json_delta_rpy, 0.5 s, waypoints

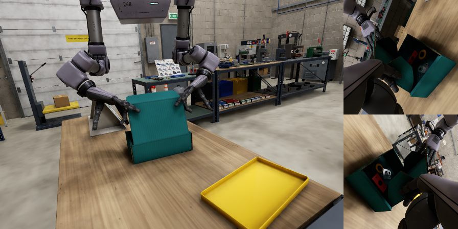R 398 -168 156, 43 9 -90, -17 99 1, 88, tips 15 -12 123, 26 102 126, 5 80 125, -20 144 97, -44 120 89. L 339 169 156, 44 6 -90, -17 99 -1, 89, tips 15 12 123, 26 -105 125, 5 -79 125, -20 -144 98, -44 -123 85. Base. Camera 1076 -53 378, -94 15 -30, 18 98 -7

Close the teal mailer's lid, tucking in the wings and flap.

{"right": {"position": {"x": -17.6, "y": -5.0, "z": -21.0}, "rotation": {"roll": 1.9, "pitch": -16.9, "yaw": -0.3}, "grip": 0.96, "thumb": {"thumb_x": 0.1, "thumb_y": 0.4, "thumb_z": -0.2}, "index": {"index_x": 0.4, "index_y": 0.1, "index_z": -0.3}, "middle": {"middle_x": 0.0, "middle_y": 7.6, "middle_z": -1.7}, "ring": {"ring_x": 0.4, "ring_y": 0.1, "ring_z": -0.1}, "little": {"little_x": -1.1, "little_y": 3.4, "little_z": -4.4}}, "left": {"position": {"x": -17.9, "y": -0.7, "z": -21.0}, "rotation": {"roll": 3.5, "pitch": -16.7, "yaw": -0.3}, "grip": 0.98, "thumb": {"thumb_x": 0.1, "thumb_y": 0.0, "thumb_z": 0.0}, "index": {"index_x": 0.0, "index_y": 0.1, "index_z": -0.2}, "middle": {"middle_x": 0.0, "middle_y": -10.6, "middle_z": 0.0}, "ring": {"ring_x": -0.4, "ring_y": 0.0, "ring_z": 0.0}, "little": {"little_x": -0.7, "little_y": -1.6, "little_z": -2.2}}, "base": {"forward": 0.2, "left": 0.0, "turn_left": 0.1}}
